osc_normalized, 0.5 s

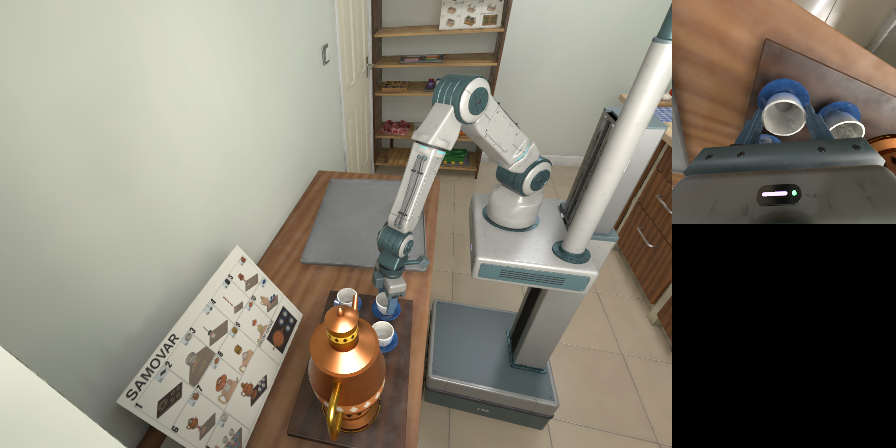R 400 352 65, 9 5 -100, -50 87 0, 58. Camera 304 965 827, 27 -75 -61, -96 -28 -8

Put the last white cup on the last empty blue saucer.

[0.000, -0.001, -0.023, 0.000, 0.000, 0.000, 0.13]
